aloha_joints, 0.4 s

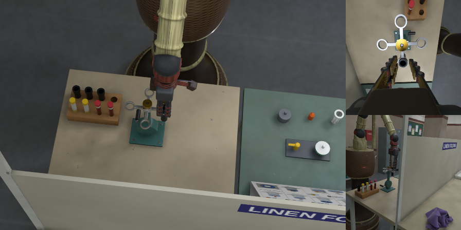R joints -20 18 37 90 0 34 89, 547 191 230, 0 0 -100, -93 -36 0, 36. Torso joints 411. Camera 1308 533 1908, -40 -16 -90, -45 89 4
[-0.351, 0.317, 0.646, 1.578, 0.003, 0.598, 1.550, 0.27, 0.411]

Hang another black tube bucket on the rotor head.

[-0.321, 0.236, 0.614, 1.617, 0.003, 0.671, 1.521, 0.31, 0.411]
